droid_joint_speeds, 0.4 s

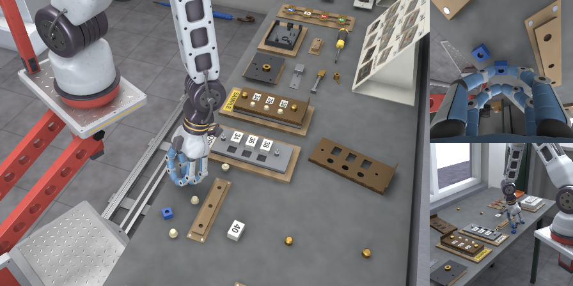R joints 76 35 136 -50 22 67, 277 -358 38, -30 2 -95, -8 -100 0, 17, tips 18 -16 146, 18 16 146, -18 6 142, -18 -6 142. Torso joints 459. Base. Camera -115 -864 830, 49 49 -72, 71 -70 1

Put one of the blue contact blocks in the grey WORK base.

[-0.48, -0.23, -0.11, 0.41, 0.23, -0.60, 0.98, 0.000, 0.000, 0.000, 0.000, 0.000, 0.000, 0.000, 0.000, 0.000, 0.000, 0.000, 0.000, 0.000, 0.000, 0.000, 0.000]
